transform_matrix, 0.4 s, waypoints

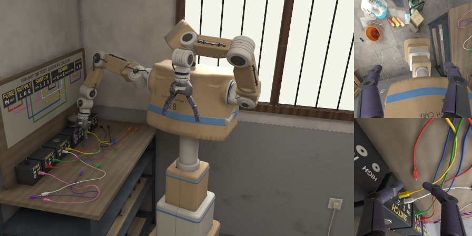R 92 -655 64, 29 -4 -96, 16 99 1, 40, tips 0 -29 146, 0 28 147. L 275 69 452, 0 0 -100, 0 -100 0, 126, tips 0 75 146, 0 -74 147. Base. Camera 1459 610 981, -84 -39 -38, -44 90 3
right matrix: -0.945 0.160 0.286 0.092 0.154 0.987 -0.041 -0.655 -0.289 0.006 -0.957 0.064; gripper: 0.040; thumb: 0.000 -0.029 0.146; index: 0.000 0.028 0.147
left matrix: 1.000 0.001 -0.003 0.275 0.001 -1.000 0.002 0.069 -0.003 -0.002 -1.000 0.452; gripper: 0.126; thumb: 0.000 0.075 0.146; index: 0.000 -0.074 0.147
base: 0.000 0.000 0.000

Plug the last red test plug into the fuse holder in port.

right matrix: -0.955 0.029 0.296 0.096 0.027 1.000 -0.012 -0.650 -0.297 -0.004 -0.955 0.034; gripper: 0.026; thumb: 0.000 -0.021 0.146; index: 0.000 0.020 0.147
left matrix: 1.000 0.001 -0.003 0.275 0.001 -1.000 0.001 0.069 -0.003 -0.001 -1.000 0.452
